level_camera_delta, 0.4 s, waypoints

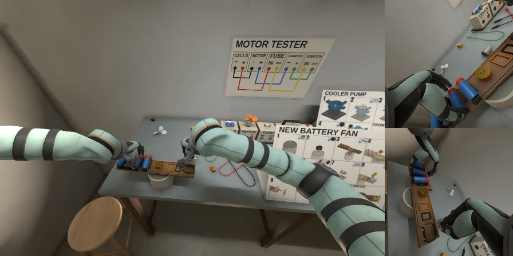R -16 402 316, 0 100 0, -46 1 89, 0, tips 11 33 103, 19 40 105, 3 40 105. L -218 442 342, 0 100 0, -12 0 -99, 54, tips 12 -5 105, 18 -73 106, 3 -73 105. Base. Camera 1398, 0 64 77, 100 1 0

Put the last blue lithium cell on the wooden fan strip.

R500500500500499500501t501503500i500501500m500500500 L515477500500500500503t501501500i500498500m500499500 B500500500
